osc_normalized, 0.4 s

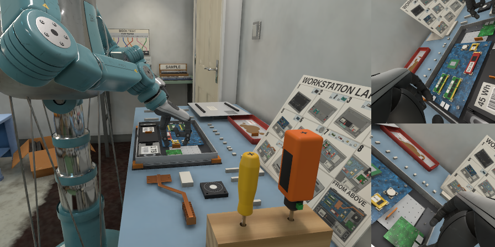R 354 -206 67, -1 7 -100, 100 0 -1, 24, tips 15 20 125, 15 74 125, 6 44 74. L 316 131 109, -1 0 -100, -90 44 1, 17, tips 17 -24 106, 17 -69 108, 6 -43 75. Base. Camera 261 -908 348, 16 94 -30, 99 -17 0

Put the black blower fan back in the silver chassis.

[0.000, -0.001, 0.005, 0.000, 0.000, 0.000, 0.19, 0.000, -0.083, 0.006, 0.013, 0.091, 0.010, -0.009, 0.038, 0.141, 0.000, 0.000, 0.000, 0.000, 0.000, 0.000, 0.64, 0.000, 0.000, 0.000, 0.000, 0.000, 0.000, 0.000, 0.000, 0.000, 0.000, 0.000, 0.000]
